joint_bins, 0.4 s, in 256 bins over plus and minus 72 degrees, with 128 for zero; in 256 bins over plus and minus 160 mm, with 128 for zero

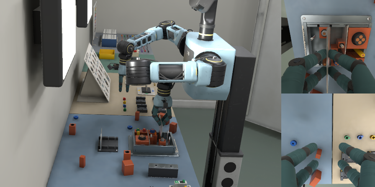R joints 110 80 -122 124 -94 78 -47, 379 -322 1051, 0 0 -100, 0 -100 0, 37, tips 19 -27 131, 19 27 131, -19 27 131, -19 -27 131. L joints 91 10 -111 132 -105 74 124, 212 0 1012, 1 0 -100, 100 0 1, 0, tips 18 6 130, 19 -7 131, -19 -7 130, -19 6 130. Torso joints 842. Base. Camera 436 1490 1722, -8 -93 -36, -100 6 6

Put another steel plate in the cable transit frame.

128 128 128 128 128 128 128 85 128 128 128 128 128 128 128 128 128 128 128 128 127 126 127 129 126 129 132 1 128 128 128 128 128 128 128 128 128 128 128 128 128 128 128 128
